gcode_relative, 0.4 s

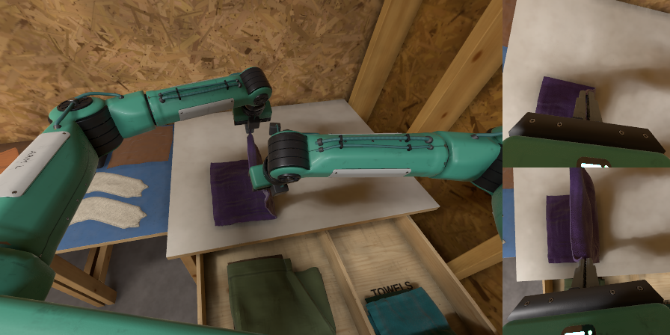R 508 12 309, 39 15 -91, 39 -92 1, 3. L 738 88 310, 37 11 -92, 31 -95 1, 4. Base. Head 7 47. Camera 136 10 779, 67 8 -74, 12 -99 0

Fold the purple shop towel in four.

T1 G91 G1 X-6.9 Y31.5 Z-11.0 A-0.1 B0.5 C0.0 S5.7
T2 G91 G1 X-5.7 Y31.6 Z-11.3 A-0.3 B0.8 C0.0 S0.0
